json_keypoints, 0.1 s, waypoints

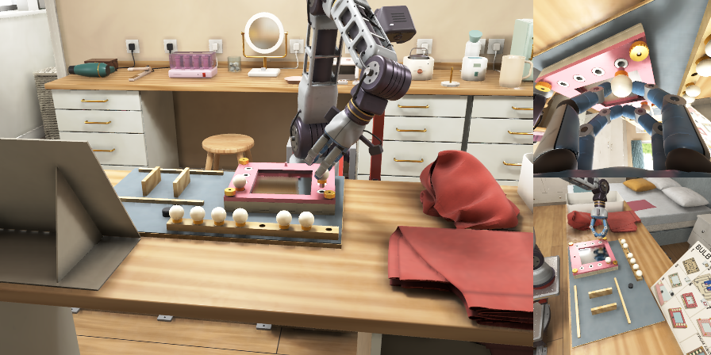R 705 30 910, -19 -53 -83, 94 -34 1, 24, tips 18 -20 146, 18 20 146, -18 6 142, -18 -5 142. Base. Camera 1786 86 1314, -92 -15 -37, -15 99 -2
{"arm": {"points": [727.0, 93.9, 1009.6, 684.1, 37.6, 910.3, 725.0, 22.6, 910.6], "thumb": [18.1, -19.9, 146.4], "index": [18.4, 19.7, 146.3], "middle": [-18.4, 5.9, 141.6], "ring": [-18.4, -5.4, 141.8]}, "base": [0.0, 0.0, 0.000]}

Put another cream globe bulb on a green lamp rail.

{"arm": {"points": [728.3, 95.2, 1006.6, 691.6, 35.8, 907.9, 718.9, 25.8, 908.0], "thumb": [18.2, -2.1, 139.1], "index": [18.4, -6.0, 135.8], "middle": [-18.4, -4.0, 136.9], "ring": [-18.4, 4.6, 137.0]}, "base": [-0.1, 0.1, 0.000]}
